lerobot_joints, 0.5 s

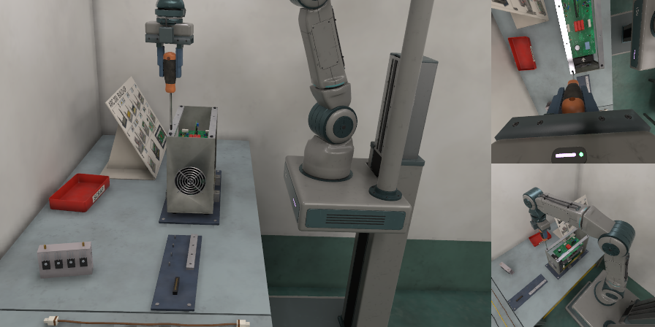R joints -19 13 -7 82 2 85 109, 520 109 418, -1 0 -100, -99 12 1, 31. Torso joints 505. Base. Camera 388 1250 639, -6 -92 -38, -100 4 6
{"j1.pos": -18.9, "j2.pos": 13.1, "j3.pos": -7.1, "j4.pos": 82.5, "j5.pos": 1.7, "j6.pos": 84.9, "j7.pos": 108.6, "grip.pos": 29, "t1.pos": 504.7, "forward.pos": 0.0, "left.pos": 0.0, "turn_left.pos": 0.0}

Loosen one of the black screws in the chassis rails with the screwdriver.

{"j1.pos": -18.9, "j2.pos": 13.3, "j3.pos": -7.1, "j4.pos": 83.0, "j5.pos": 1.7, "j6.pos": 84.1, "j7.pos": 108.5, "grip.pos": 20, "t1.pos": 504.7, "forward.pos": 0.0, "left.pos": 0.0, "turn_left.pos": 0.0}
